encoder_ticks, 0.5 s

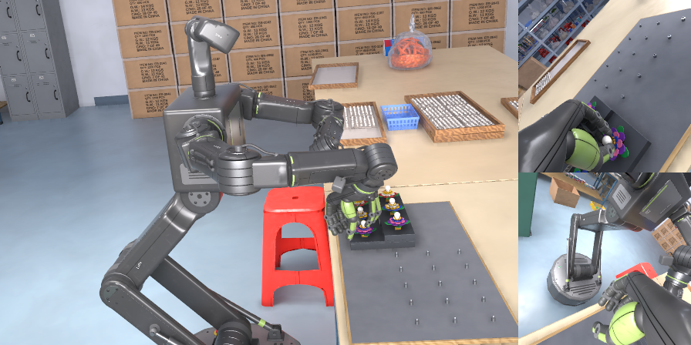R joints 103 63 -106 81 -50 104 66, 402 -366 161, -1 -1 -100, -70 71 0, 24, tips 15 27 124, 21 66 125, 4 67 125, -13 67 122, -27 69 109. L joints 79 1 -92 95 43 -82 82, 450 -129 73, -1 1 -100, -97 26 1, 8, tips 15 -36 123, 21 -60 125, 4 -58 125, -13 -55 122, -28 -57 109. Torso joints 347. Base. Camera 447 -1673 815, -16 92 -35, 99 14 -9
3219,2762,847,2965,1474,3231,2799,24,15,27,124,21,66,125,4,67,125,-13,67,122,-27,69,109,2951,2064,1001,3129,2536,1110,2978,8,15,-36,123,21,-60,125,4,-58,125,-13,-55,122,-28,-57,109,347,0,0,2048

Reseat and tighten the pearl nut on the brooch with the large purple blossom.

3219,2762,847,2965,1474,3231,2799,24,15,27,124,22,67,125,4,66,125,-13,66,122,-27,69,109,2951,2064,1001,3129,2536,1109,2978,24,15,-28,124,21,-67,125,4,-67,125,-13,-66,122,-29,-69,109,347,0,0,2048
